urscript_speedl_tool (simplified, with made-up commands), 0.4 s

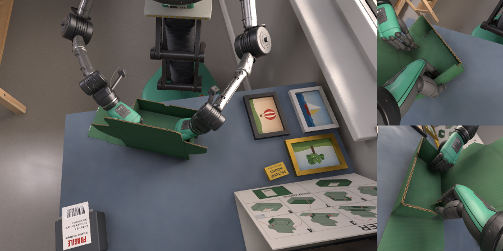R -187 772 312, 1 97 -23, 84 -14 -52, 0, tips 15 42 124, 21 54 126, 3 53 125, -12 52 119, -28 50 109. L 11 783 300, 24 97 -7, 94 -25 -25, 3, tips 17 -36 123, 17 -53 122, 5 -54 121, -12 -54 120, -27 -55 108. Base. Camera 1626, 0 92 40, 100 0 0

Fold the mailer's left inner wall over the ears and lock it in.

right: speedl(in_tool([0.000, 0.000, 0.000, 0.00, 0.00, 0.00]), a=5)
right: rq_move(255)
right: set_thumb([0.000, 0.000, 0.000])
right: set_index([0.000, 0.000, 0.000])
right: set_middle([0.000, 0.000, 0.000])
right: set_ring([0.000, 0.000, 0.000])
right: set_little([0.000, 0.000, 0.000])
left: speedl(in_tool([-0.005, 0.009, -0.018, 0.49, 0.00, 0.01]), a=5)
left: rq_move(255)
left: set_thumb([-0.009, 0.041, 0.032])
left: set_index([0.001, -0.021, 0.013])
left: set_middle([-0.001, -0.011, 0.007])
left: set_ring([-0.003, -0.002, 0.001])
left: set_little([0.001, -0.002, 0.002])
set_base([0.000, 0.000, 0.000])
